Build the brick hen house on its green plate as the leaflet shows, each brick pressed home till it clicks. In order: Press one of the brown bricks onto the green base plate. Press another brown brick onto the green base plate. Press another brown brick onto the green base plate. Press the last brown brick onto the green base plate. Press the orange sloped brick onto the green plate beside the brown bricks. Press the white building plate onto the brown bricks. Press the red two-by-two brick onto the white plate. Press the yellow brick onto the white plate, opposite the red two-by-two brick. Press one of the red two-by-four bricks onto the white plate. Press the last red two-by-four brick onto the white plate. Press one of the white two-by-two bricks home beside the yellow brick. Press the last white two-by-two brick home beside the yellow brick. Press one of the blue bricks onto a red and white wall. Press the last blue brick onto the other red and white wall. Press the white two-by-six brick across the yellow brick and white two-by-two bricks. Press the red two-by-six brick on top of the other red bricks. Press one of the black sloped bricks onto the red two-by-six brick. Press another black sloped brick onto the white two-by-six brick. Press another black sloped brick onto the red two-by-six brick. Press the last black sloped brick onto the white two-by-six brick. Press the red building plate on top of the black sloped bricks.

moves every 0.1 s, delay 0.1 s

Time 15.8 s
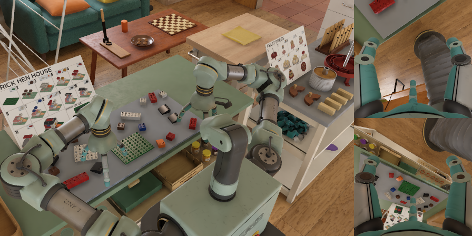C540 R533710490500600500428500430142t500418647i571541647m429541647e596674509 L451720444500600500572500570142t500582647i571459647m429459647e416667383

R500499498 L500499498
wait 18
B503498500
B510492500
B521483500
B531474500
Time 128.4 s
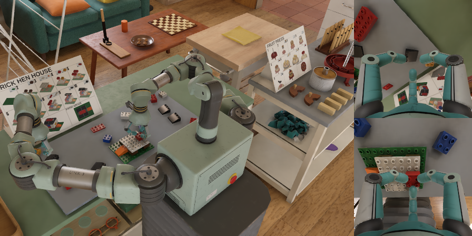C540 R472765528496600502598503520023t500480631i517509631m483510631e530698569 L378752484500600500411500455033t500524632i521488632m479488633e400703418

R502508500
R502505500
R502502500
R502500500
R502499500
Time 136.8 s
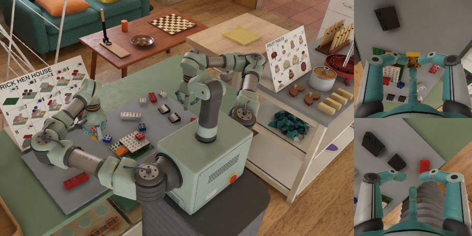C540 R524752569500600500578500438032t500476633i521512633m479512633e595695574 L431752512499600500400499505022t500520632i516491633m484491633e406705447

L560504507500513499500e518511534
L553506506500512499500
L541508504500510500500
L530507503500508500500
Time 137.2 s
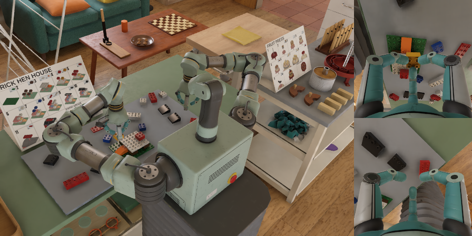C540 R524752569500600500578500438032t500476633i521512633m479512633e595695574 L452754515500600500402500521022t500520632i516491633m484491633e412707458

L518507501500506500500
L509505500
L503503499500502499500
hold
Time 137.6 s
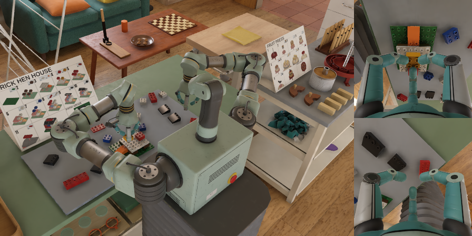C540 R524752569500600500578500438032t500476633i521512633m479512633e595695574 L460757516499600500404499529022t500520632i517491633m484491633e416709463

hold
hold
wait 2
L499498498
hold
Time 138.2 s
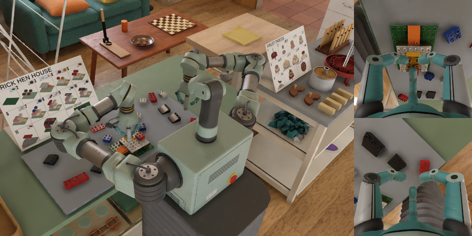C540 R524752569500600500578500438032t500476633i521512633m479512633e595695574 L460757516500600500404500529022t500520632i517491633m484491633e416710463

hold
L499499499
hold
hold
L499500499501499501500
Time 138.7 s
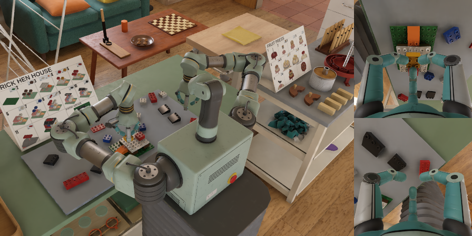C540 R524752569500600500578500438032t500476633i521512633m479512633e595695574 L460757516500600500404500529022t500520632i517491633m484491633e416710463

L499502498501498502500
L499506498
L500508498
L500509499
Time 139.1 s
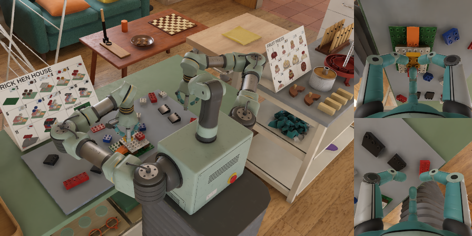C540 R524752569500600500578500438032t500476633i521512633m479512633e595695574 L460758516498600500404498528022t500520632i517491633m484491633e416710463

L500509499
L500507498
L500505498
L500502498
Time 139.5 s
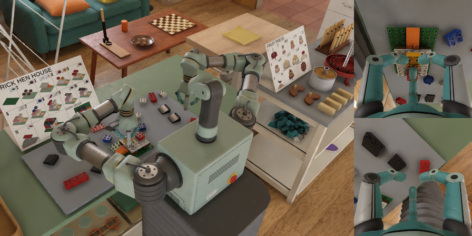C540 R524752569500600500578500438032t500476633i521512633m479512633e595695574 L460762516498600500404498528022t500520632i517491633m484491633e416713463

hold
hold
L500499499
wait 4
L501499499
L501500499
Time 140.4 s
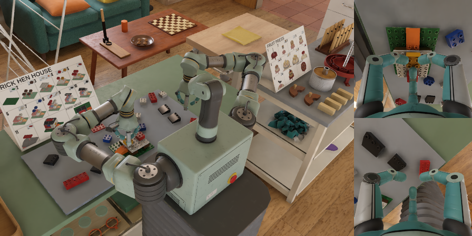C540 R524752569500600500578500438032t500476633i521512633m479512633e595695574 L460762516498600500404498528022t500520632i517491633m484491633e416713463

hold
L500501498
hold
L500501498
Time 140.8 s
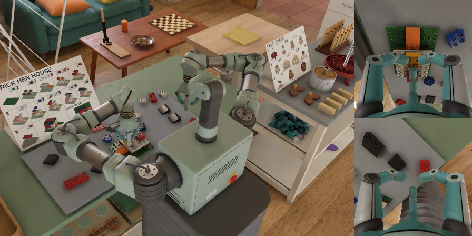C540 R524752569500600500578500438032t500476633i521512633m479512633e595695574 L460763516498600500404498528022t500520632i517491633m484491633e416713463

L500501499
L500505499
L500510499
L500512498
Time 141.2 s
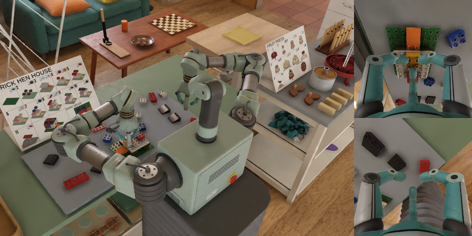C540 R524752569499600500578500438032t500476633i521512633m479512633e595695574 L460764516498600501404498528022t500520632i517491632m484491633e416714463

L500513498
L500512498
L500513498
hold
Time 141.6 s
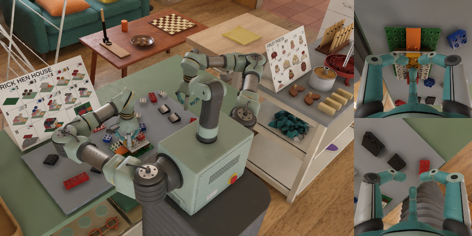C540 R524752569499600500578500438032t500476633i521512633m479512633e594695574 L460765516498600501404498527023t500520631i517491630m484491631e416715463

hold
L500509498
L500506498
L500503498
L500500498
hold
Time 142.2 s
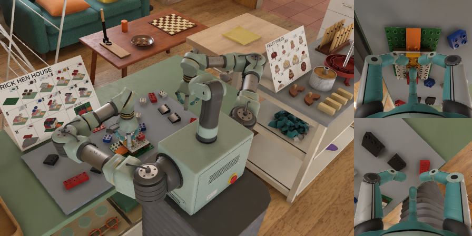C540 R524752569500600500578500438032t500476633i521512633m479512633e594695574 L460764516498600501404498527023t500520631i517491631m484491632e416714463

L500500498
hold
hold
R504498495 Lt500495497i492504496m508505495
R508500490 Lt500500499i499500500m501500500
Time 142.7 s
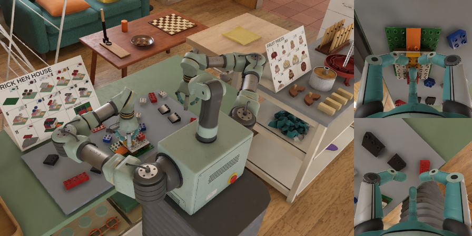C540 R524752569500600500578500438032t500476633i521512633m479512633e595695574 L460764516498600501404498528023t500520632i517491631m484491632e416714463

R514505483 L500499499t500502500i501499500m499499500
R517513478 L500497499t500503500i503498500m497498500
R518522477 L500490498500499500500t500503500
R516528479e511512497 L498482497500498500500t500502500m497498500
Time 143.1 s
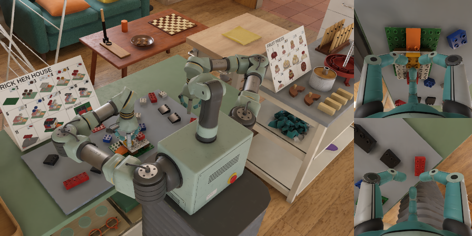C540 R529755564499600500578500438032t500476633i521512633m479512633e598696573 L460764516498600500404498528026t500522632i518490631m482490632e416714463

R511528485e505510498 L489474493500496500500m498499500
R506523491 L477470488500493500500t500501501i501499501
R502515496 L461471481500490499500
R501507498 L449474476500487499500
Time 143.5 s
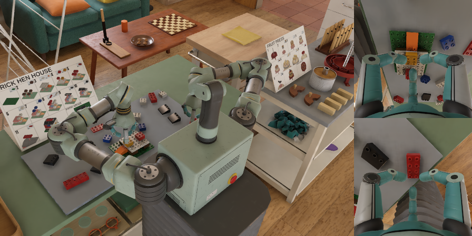C540 R533765559500600500578500438032t500476633i521512633m479512633e601700572 L455756514498600500402498522031t500524632i520488632m480488632e414710461

L441480472500486499500
R500500498 L439485471500486500500i501500500
L438489471500487500500
L438491471500487500500
